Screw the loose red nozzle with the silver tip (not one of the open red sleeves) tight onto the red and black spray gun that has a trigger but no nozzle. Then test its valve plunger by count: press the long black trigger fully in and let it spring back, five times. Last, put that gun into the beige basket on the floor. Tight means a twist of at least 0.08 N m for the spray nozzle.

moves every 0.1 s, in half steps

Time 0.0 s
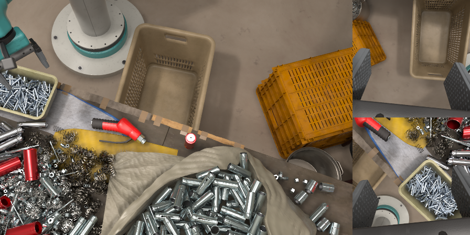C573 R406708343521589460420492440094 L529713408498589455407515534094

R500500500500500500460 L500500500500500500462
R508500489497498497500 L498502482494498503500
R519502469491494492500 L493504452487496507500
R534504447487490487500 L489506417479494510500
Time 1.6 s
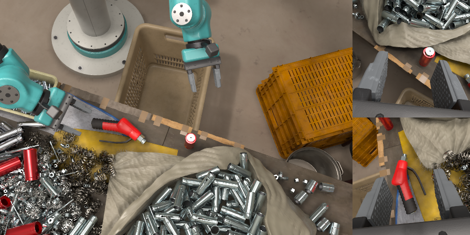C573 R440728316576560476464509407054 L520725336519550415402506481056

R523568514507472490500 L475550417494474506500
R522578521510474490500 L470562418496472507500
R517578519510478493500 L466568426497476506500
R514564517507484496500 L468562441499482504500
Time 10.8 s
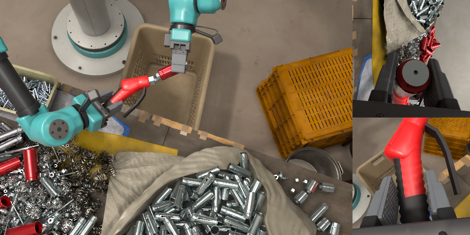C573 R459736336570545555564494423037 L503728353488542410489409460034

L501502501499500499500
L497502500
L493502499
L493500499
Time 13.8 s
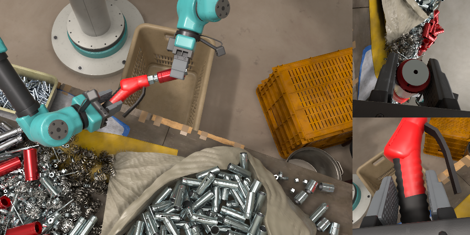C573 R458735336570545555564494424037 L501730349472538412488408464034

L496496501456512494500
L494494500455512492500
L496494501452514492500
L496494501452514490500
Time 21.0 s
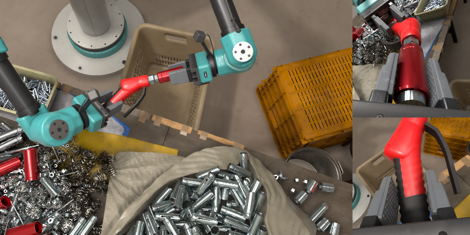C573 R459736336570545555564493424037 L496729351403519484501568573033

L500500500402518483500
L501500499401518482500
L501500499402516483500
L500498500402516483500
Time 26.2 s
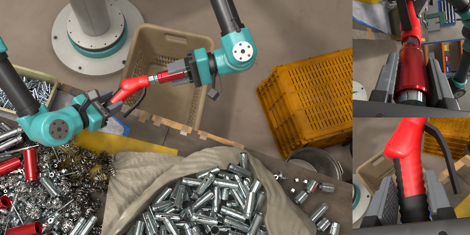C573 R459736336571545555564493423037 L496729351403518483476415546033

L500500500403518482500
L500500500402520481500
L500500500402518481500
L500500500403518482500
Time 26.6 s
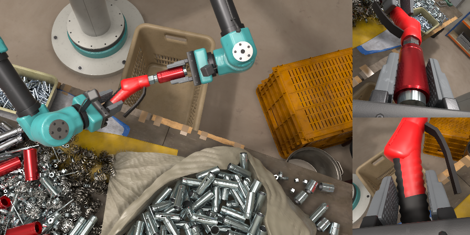C573 R459736336570545555564493424037 L496729352403518484479472594033

L501500499403518482500
L500500497402518481500
L500500497402518481500
L501500499403516482500
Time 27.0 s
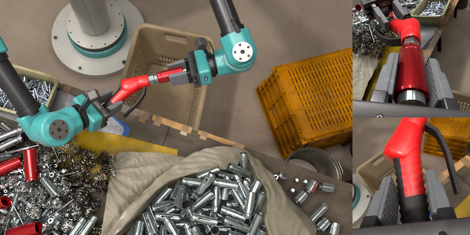C573 R459736336570545555564493424037 L496729351403519485495545589033

L501500499403516482500
L501500499401516482500
L500500497402516483500
L501500499405516483500
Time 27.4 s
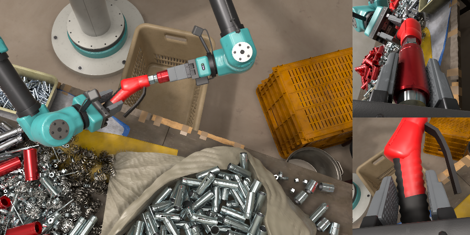C573 R459736336570545555564493424037 L496729351403519485513593534033

L501498499402516483500
L501498499402516483500
L500500497404516485500
L500500497404516485500
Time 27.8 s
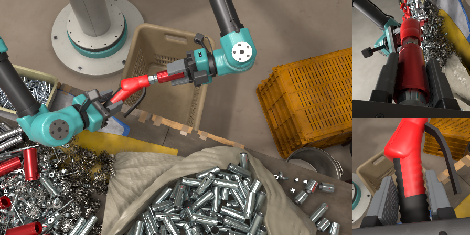C573 R459736336570545555564494424037 L496730351403519485524589461033

L501500499404516485500
L501498499409516485500
L500498500443508493500
L500498500479502499500
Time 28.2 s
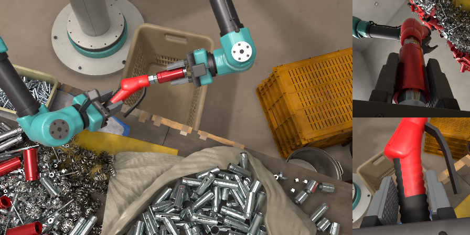C573 R459735336570545555564494424037 L496729351403520484524554420033

hold
hold
L501500499500498503512
hold
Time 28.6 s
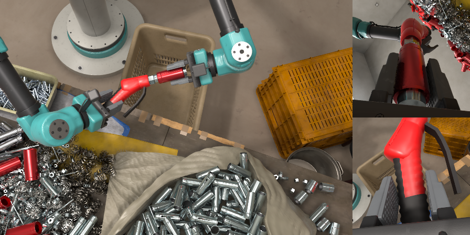C573 R459736336570545555564494423037 L496729351403520484524554419037

hold
hold
L500500500506498503500
L500500500540492508500
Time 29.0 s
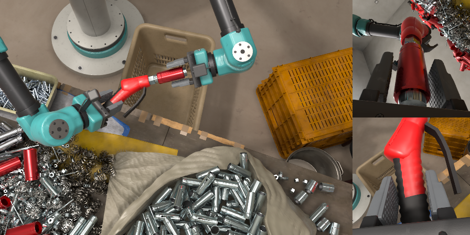C573 R459736336570545555564494423037 L496729351403519484524559423045

L499500501577484513500
L499500501595480517500
L500500500598480517500
L501502499598482517500
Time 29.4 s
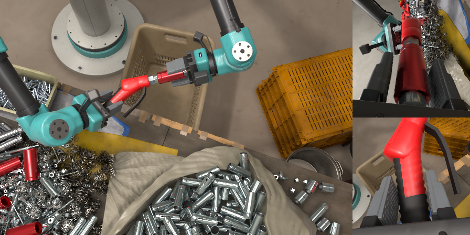C573 R459736336570545555564494423037 L496729351403519483522596484045

L500500500598482517500
L499500501597480518500
L500498500597480518500
L500500500598480517500
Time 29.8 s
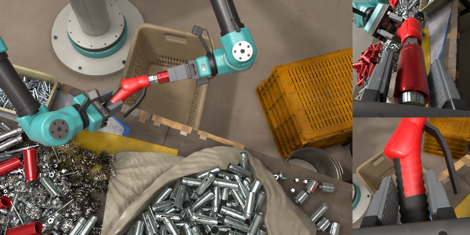C573 R459736336570545555564494423037 L496729351403519483507583556045

L499500499595480517500
L500500500598480517500
L500502500597482518500
L500500500598480519500
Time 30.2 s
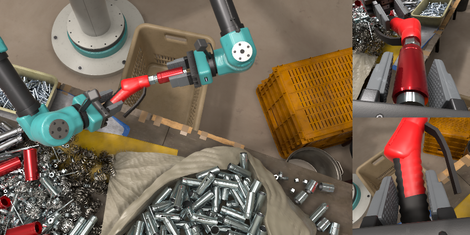C573 R459736336570545555564494423037 L496729351403519484488523597045

L500500500597480518500
L500498500598480517500
L500500500598480517500
L500500500595482517500
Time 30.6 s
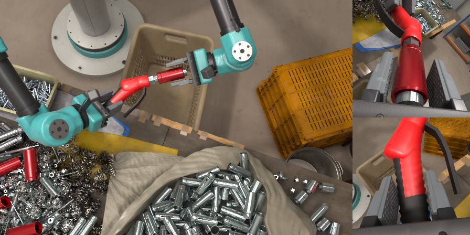C573 R459736336570545555564494423037 L496729351403519483476450583045

L500500500595482517500
L500500500597480518500
L500500500597480518500
L500500500595482517500
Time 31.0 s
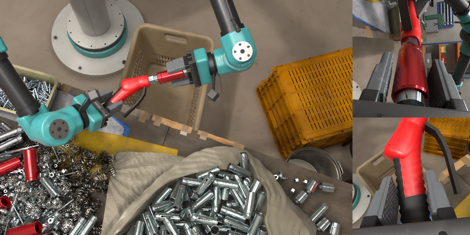C573 R459736336570545555564494423037 L496729351403519483478405524045

L500500500591482515500
L500500500555488509500
L500500500518496504500
hold
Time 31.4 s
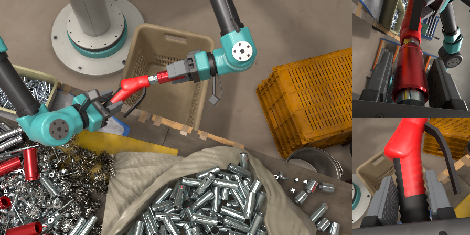C573 R459736336570545555564494423037 L496729351403519483483402489045

L500500500500500500497
hold
L500500500500500500497
hold
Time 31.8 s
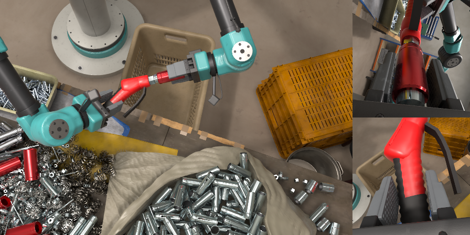C573 R459736336570545555564494423037 L496729351403519483483402489039

L500500500499500499497
hold
L500500500500500500497
hold
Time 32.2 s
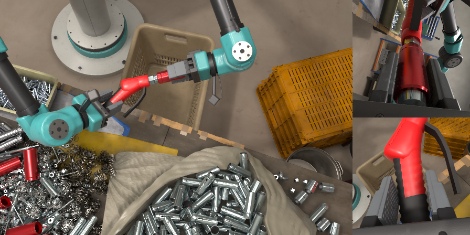C573 R459736336571545555564494423037 L496729351403519483483402489033

L500500500500500500497
hold
L500500500493502499500
L500500500459508494500
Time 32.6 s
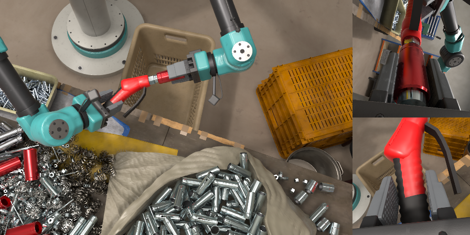C573 R459736336571545555564494423037 L496729351403519483481402496033

L500500500422516486500
L500500500408520483500
L500500500403520482500
R500500500500498500500 L500500500401520482500
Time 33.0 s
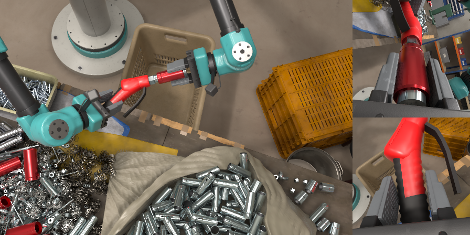C573 R459736336571545555564493423037 L496729351403519483475426563033

L500500500402520483500
L500500500402520483500
R500498500 L500498500401518482500
L500498500402518481500
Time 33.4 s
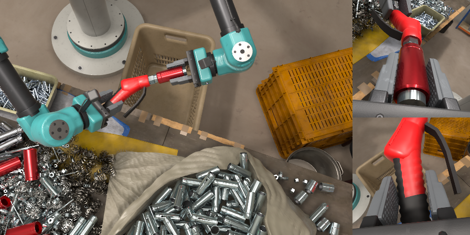C573 R459735336570545555564493424037 L496729351403519483482493598033

L500500500403520482500
L499500499402520483500
L500500500401518482500
L500500500401518482500
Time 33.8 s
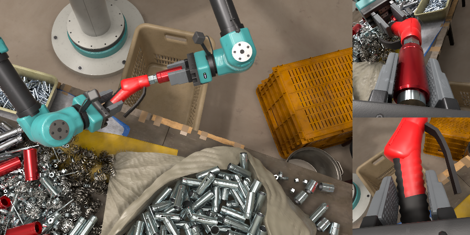C573 R459735336570545556565493424037 L496729351403519484499563578033

L500500500405518483500
L499500499415516485500
R500500500500502500500 L501498499429512487500
R500500500 L500500500448510491500
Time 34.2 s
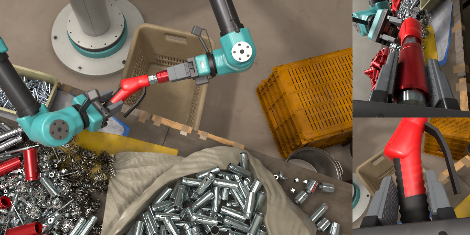C573 R459736336570545555564493424037 L496729351403519484514595529033

L500500500459508494500
L500500500466506495500
L500498500473504496500
L500498500483502497500
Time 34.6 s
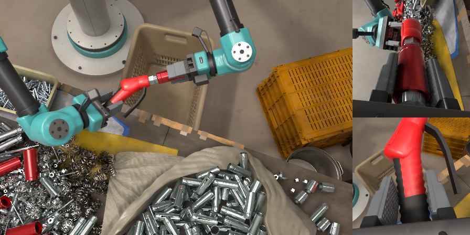C573 R459736336570545555564492424037 L496729351403519484518598507034

hold
hold
R500500500503500500516 L501500499497500500490
hold
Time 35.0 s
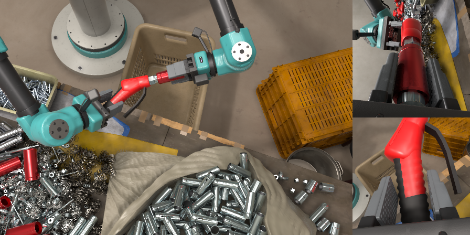C573 R459736336571545555564493424044 L496730351403520484519598505034

hold
hold
R499500499
R487504490
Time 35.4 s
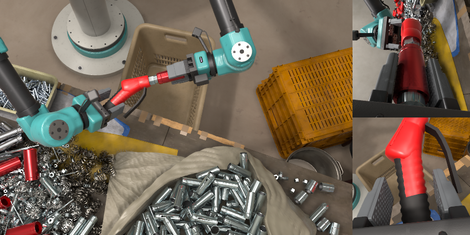C573 R458736335570545555564493424053 L496730351403520483519598505033

R476506479
R471506475
R476506476500500500540
R494510477503498497540
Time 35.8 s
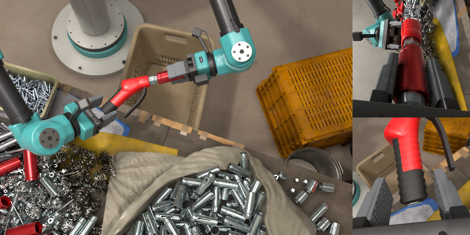C573 R453737330571544555564493424059 L496730351403520483519598505033

R511512477506498494540
R517512483
R514510488
R510508496
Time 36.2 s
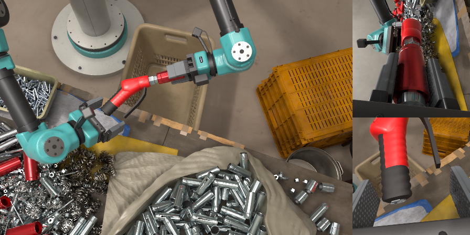C573 R456740327571542557565494424093 L496730351403520483519598505033

R504504499
hold
hold
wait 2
R509496506499500499500
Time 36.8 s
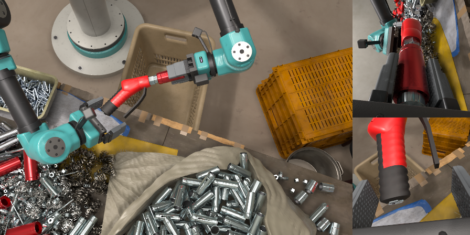C573 R456740327571542557564494424094 L496730351403520483519598505033

R519492512
R520492517499500499500
R516494515
R509498508
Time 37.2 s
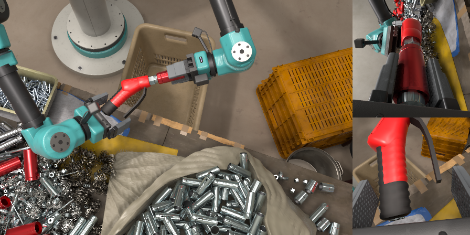C573 R460738330572541556564492424094 L496730351403520483519598505033

hold
hold
R500500500499500501486
hold
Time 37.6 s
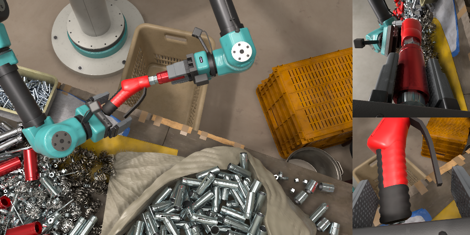C573 R460738330571542556564492424089 L496730351403520483519598505033

R500498500500500500500
hold
R499500501
R493502507
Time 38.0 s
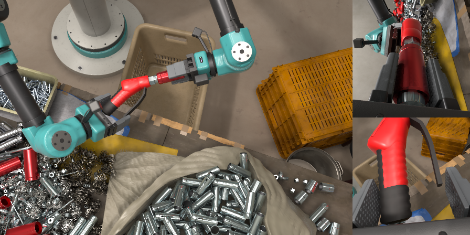C573 R460738330571542556564492424080 L496730351403520483519598505033

R489502512
R492500509
hold
hold
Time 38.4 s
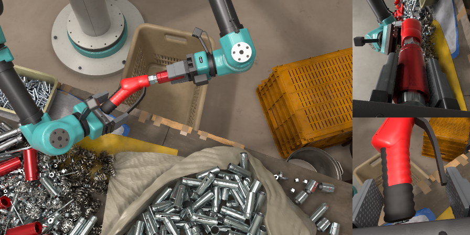C573 R459738332572542556564492424080 L496730352403519485519598505033

R500500500500500500460
R499500501500500500460 L501498499
R499500501500500500463
hold
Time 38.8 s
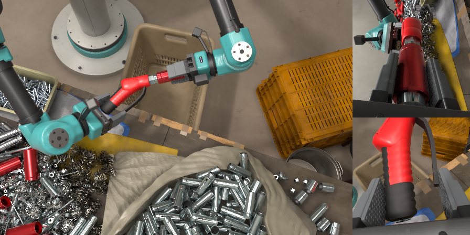C573 R459738332572542556564492424060 L496729351403520483519598505033

hold
hold
hold
hold
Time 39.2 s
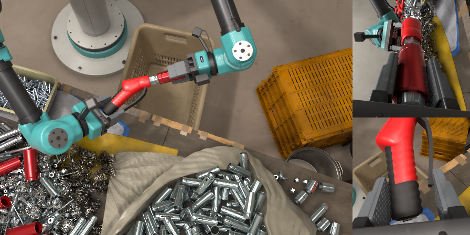C573 R458738332572542555564491423051 L497729351404519482519598506033

R508500494
R513500490501498501528
R511500494
R508500500 L494500500499504501500
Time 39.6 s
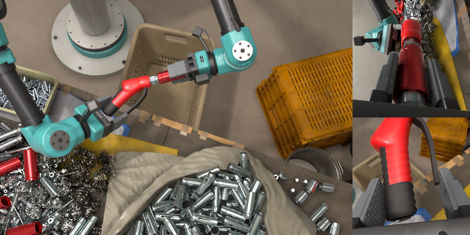C573 R460738330572542556564491424072 L496729352403520484519598505033

hold
R499500501501500501500
R492500506
R489502512
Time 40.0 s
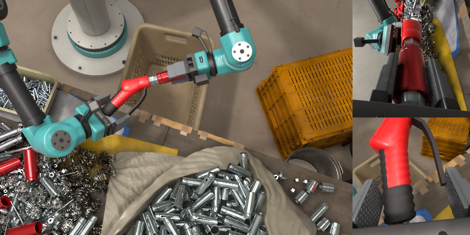C573 R460738331572542556564492424079 L496729351403519484519598505033

R492502509
R496500504
hold
R500500500500500500460
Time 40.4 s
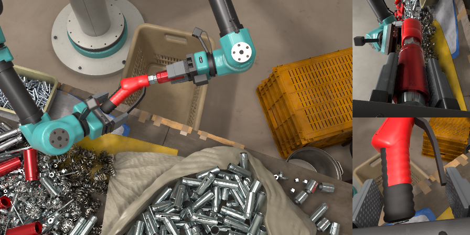C573 R459738332572542556564492424080 L496730352403519485519598505033

hold
L501498499
hold
hold
hold
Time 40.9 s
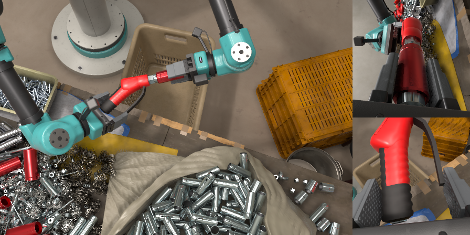C573 R459738332572542556564492424072 L496730352403520485519598505033

hold
hold
hold
hold
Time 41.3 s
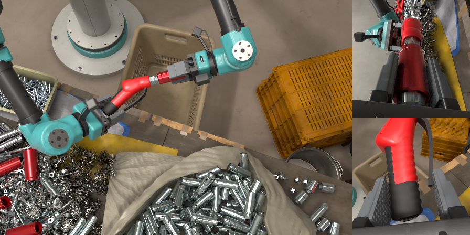C573 R459738332572542555564491423052 L496729351404519482519598506033

hold
R507500496
R513500490501498501528
R513500493
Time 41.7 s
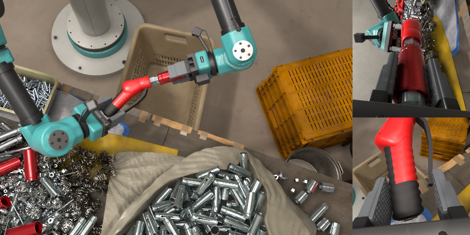C573 R459738330572541555564491423059 L497729351404519482519598506033

hold
hold
R499500501
R493500507
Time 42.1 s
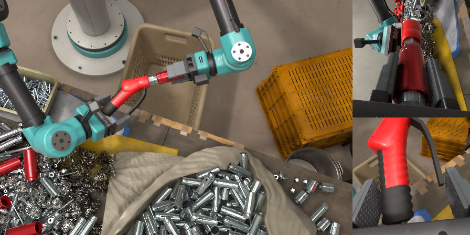C573 R460738330572542556564492424079 L496730351403519483519598505033

R489500512
R492500509
hold
hold
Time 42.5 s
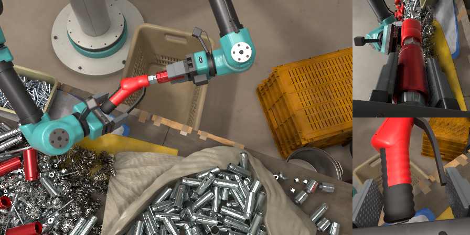C573 R459738332572542556564492424080 L496730352403519485519598505033

R499500501500498500460
hold
R500500500500500500500
hold
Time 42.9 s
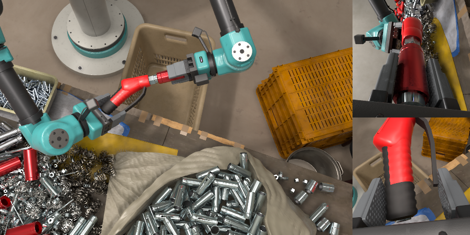C573 R459738332572541556564492424058 L496729351403519483519598505033

R501500501
hold
R504500501
R510500496
